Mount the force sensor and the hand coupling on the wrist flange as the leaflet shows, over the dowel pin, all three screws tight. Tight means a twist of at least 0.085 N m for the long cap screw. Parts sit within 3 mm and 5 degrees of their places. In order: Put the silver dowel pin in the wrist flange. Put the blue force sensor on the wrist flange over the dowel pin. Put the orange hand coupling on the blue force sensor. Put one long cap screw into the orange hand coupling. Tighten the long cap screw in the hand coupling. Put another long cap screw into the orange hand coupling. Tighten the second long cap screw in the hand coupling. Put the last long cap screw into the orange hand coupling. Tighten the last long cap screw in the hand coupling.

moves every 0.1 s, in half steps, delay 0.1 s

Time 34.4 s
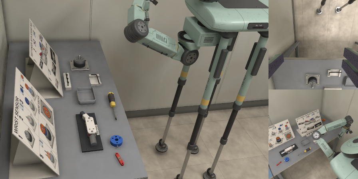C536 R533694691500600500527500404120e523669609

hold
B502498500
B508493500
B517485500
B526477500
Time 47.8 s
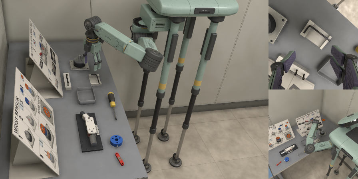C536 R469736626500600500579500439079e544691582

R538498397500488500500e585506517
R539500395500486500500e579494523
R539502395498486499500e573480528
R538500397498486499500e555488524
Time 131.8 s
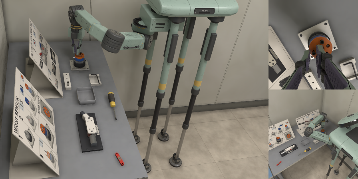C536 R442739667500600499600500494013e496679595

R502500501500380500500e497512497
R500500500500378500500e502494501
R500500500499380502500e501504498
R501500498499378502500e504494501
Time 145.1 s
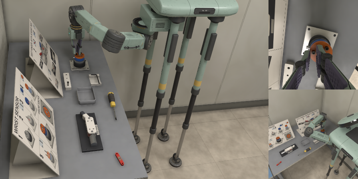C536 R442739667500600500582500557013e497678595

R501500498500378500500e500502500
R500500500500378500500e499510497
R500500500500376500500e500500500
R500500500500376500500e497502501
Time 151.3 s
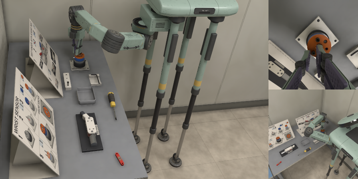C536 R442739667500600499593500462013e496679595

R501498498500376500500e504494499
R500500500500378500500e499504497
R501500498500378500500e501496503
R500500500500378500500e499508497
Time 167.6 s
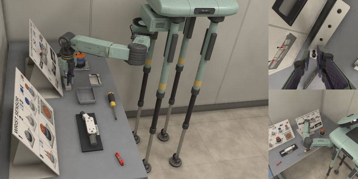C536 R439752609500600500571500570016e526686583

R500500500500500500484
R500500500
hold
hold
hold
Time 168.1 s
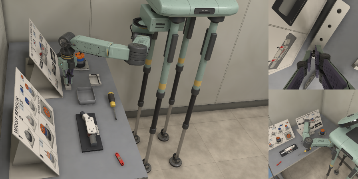C536 R439752609500600500571500570007e526686583

hold
hold
hold
R500480500
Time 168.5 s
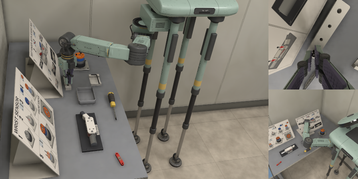C536 R439752609500600500571500570006e526686583

R500460500500498500500
R500436500500488500500
R502424505503472499500
R505414521501442498500e500462513
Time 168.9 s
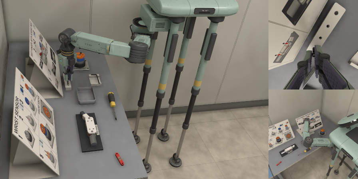C536 R439745609500600500569501573006e526683584

R508420539500414500500e497466514
R512442557500400500500e493482508
R514464569500394500500e489486507
R515486573501394498500e483494505
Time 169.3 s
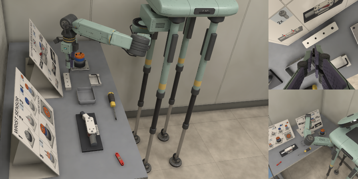C536 R441729616499600500521500598006e526676587

R515496573501394498500e480498504
R515500573502392501500e480504502
R514500570502394501500e476504502
R514500575502392501500e476490509
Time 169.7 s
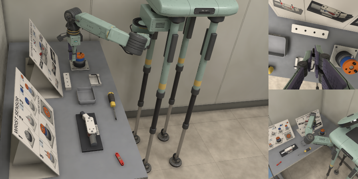C536 R444727631500600499448500586006e523675588

R515500577501392498500e473484512
R517500584501394498500e472470520
R516500586502398501500e464484517
R517502584502418501500e456500512
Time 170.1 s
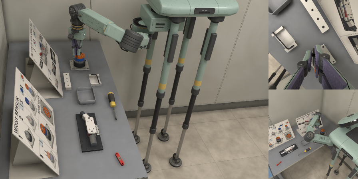C536 R447727647500600500404500527006e517671590

R517506580502440501500e453504513
R512512562501466498500e461498514
R508516539e468512506
R504512518e482516498
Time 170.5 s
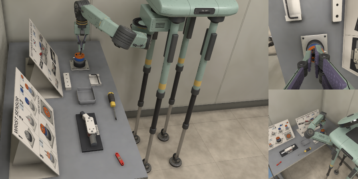C536 R450729663500600499402500482006e508670594

R501506504502500501500e495512496
R500500500e501504498
R500500500
hold
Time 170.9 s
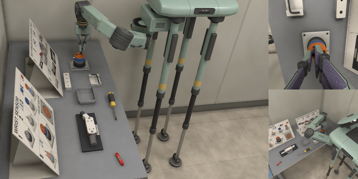C536 R451730665500600500402500481006e506673593

R498504499
R498510499
R498512499
R500512500
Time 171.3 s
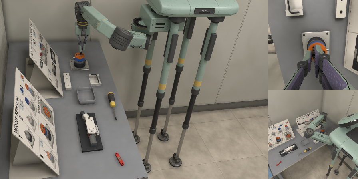C536 R451731665500600500402500481006e506673593

R500512500
R500512500
R500510500
R500510500
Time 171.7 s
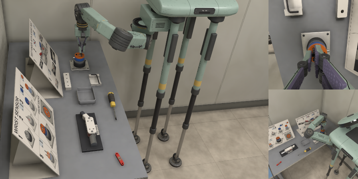C536 R450734665500600500402500481006e505674593

R500510500
R500510500
R500510500
R500512500
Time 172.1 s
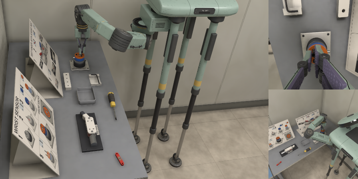C536 R450736665500600500402500481006e505675593

R499512502
R499510502
R500510500
R501510498
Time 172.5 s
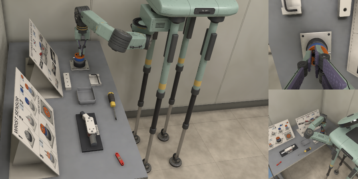C536 R450738665500600500402500481006e505675593

R500510500
R500510500
R500510500
R500510500
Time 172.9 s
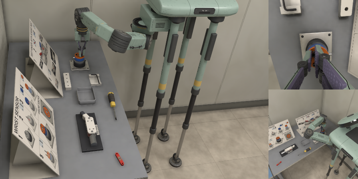C536 R450740665500600500402500481006e504676593

R500508500
hold
R500500500
hold
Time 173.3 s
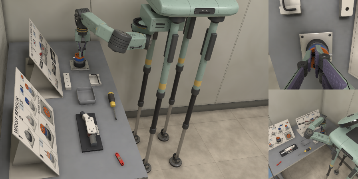C536 R451741665500600500402500481006e504676592

hold
hold
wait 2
R500500500500550500500
R500500500500598500500
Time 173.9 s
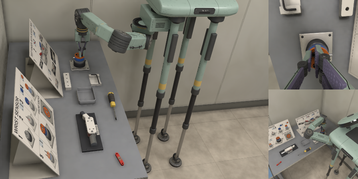C536 R451741665500600500401500483006e504676592

R499500497500624500500
R499500497500626500500e482554490
R498500499500626500500
R498500499500622500500
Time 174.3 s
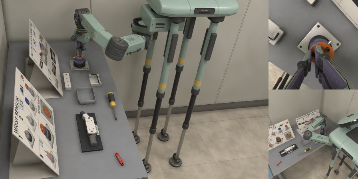C536 R450741665500600500424500565006e501686590

R498500499500624500500e482550496
R498500499500628500500e492522499
R498500499500626500500e496510501
R497500501500624500500e500496500
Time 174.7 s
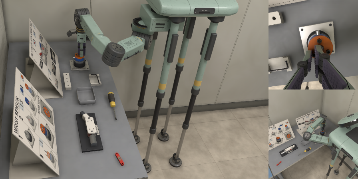C536 R450741665500600500502500600006e498694590

R497500501500624500500e500496500
R497500501500624500500e498502499
R497500501500626500500e500498500
R497500501500626500500
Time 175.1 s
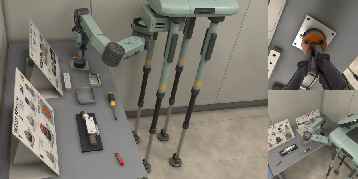C536 R450741665500600500579500562006e498694590

R499500502500624500500e503494499
R499500502500626500500
R499500502500624500500e502490501
R499500502500626500500e500498500
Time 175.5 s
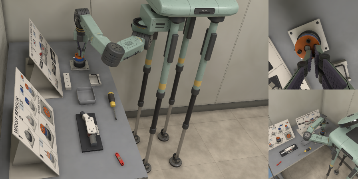C536 R450741665500600500597500478006e498694590

R499500502500624500500e503494499
R499500502500626500500e500498500
R499500502500626500500e498504499
R500500500500624500500e502496501
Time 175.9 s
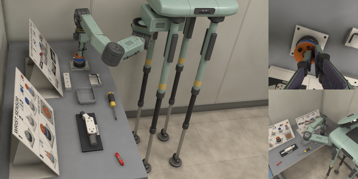C536 R450741665500600500545500411006e498694590

R502500501500626500500
R502500501500626500500e491524501
R500500500500626500500
R500500500500618500500
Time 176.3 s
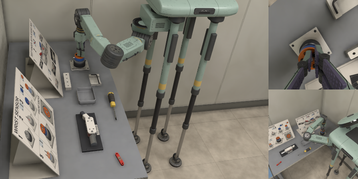C536 R450741665500600500458500409006e497697590

R500500500500576500500
R500500500500532500500
hold
hold
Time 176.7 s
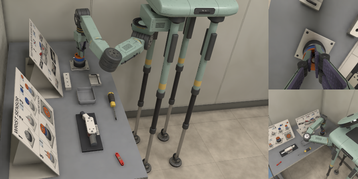C536 R450741665500600500423500437006e495702590

R498490499500498500514
R498480499500498500507
R498478499e504474501
R498488499500496500500e511466498
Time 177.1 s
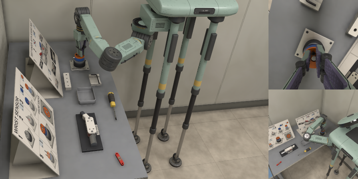C536 R450739665500600500423500436013e495701590

R499500497500478500500e518458498
R500504500500452500500
R502504501500420500500
R502502501500396500500e516456503
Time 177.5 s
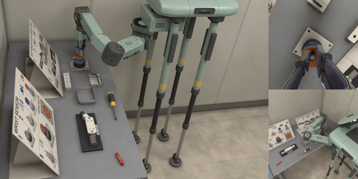C536 R450738665500600500440500420013e498693590

R500500500500386500500
R500498500502382501500e515462505
R500500500502380501500
R500500500500382500500
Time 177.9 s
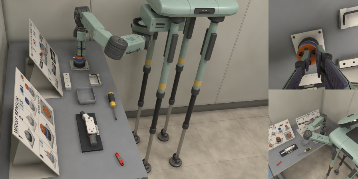C536 R450738665500600500516500401013e501685591

R500500500500382500500e512464508
R500498500499382502500e508482503
R498500499499382502500e501502498
R498500499500380500500e497512497
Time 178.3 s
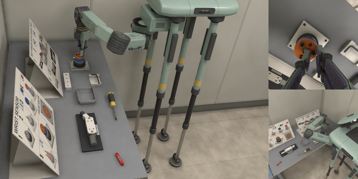C536 R450738665500600499584500446013e503678592

R500500500502380501500e501506498
R500500500502382501500e503502499
R500500500500382500500e502494501
R500500500500380500500e500500500
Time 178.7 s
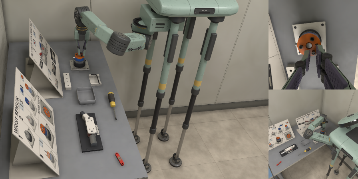C536 R450738665500600500596500527013e503679592

R500500500500382500500e502496501
R501500498500382500500e499510497
R501500498500382500500e502498501
R500500500500384500500e498504499
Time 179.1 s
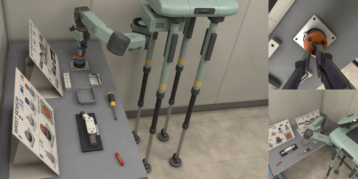C536 R450738665500600500544500590013e503679592

R502500501500382500500e504490501
R500500500500384500500e501502498
R500500500500380500500e500500500
R500500500500384500500e496508499
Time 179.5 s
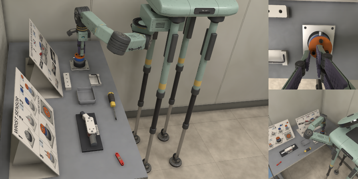C536 R450738665500600500463500593013e503679592

R500500500500382500500e499498502
R502502501500388500500e500502500
R502508501500402500500e502496501
R502514501500428500500e504492501
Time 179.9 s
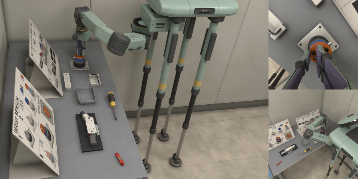C536 R450739665500600500407500537013e503679592

R502512501500464500500
R502504501500488500500
R500500500
hold
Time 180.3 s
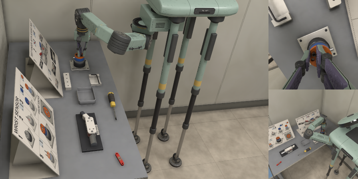C536 R451741665500600500401500514013e504678592

R500500500500500500494
hold
hold
R500500500
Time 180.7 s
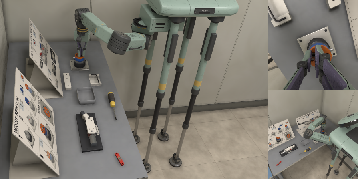C536 R451741665500600500401500513006e504678592

R500500500500508500500
R500500500500546500500
R501500498500590500500
R499500497500612500500
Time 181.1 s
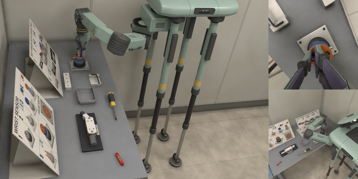C536 R451741665500600500406500534006e503679592

R499500497500618500500e482554492
R499502497500618500500
R499502497500620500500
R498502499500616500500e490528499
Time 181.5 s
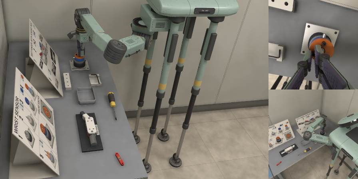C536 R450741665500600500462500593006e500690590

R498502499498618499500e496508499
R498502499500616500500e497504501
R498502499500620500500e502494501
R498502499500616500500
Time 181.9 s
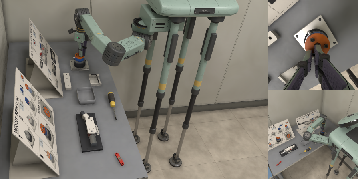C536 R450741665500600500544500590006e499693590

R498502499500618500500e497500503
R498502499500618500500e499498502
R498502499500616500500e497500503
R498502499500620500500e499496502
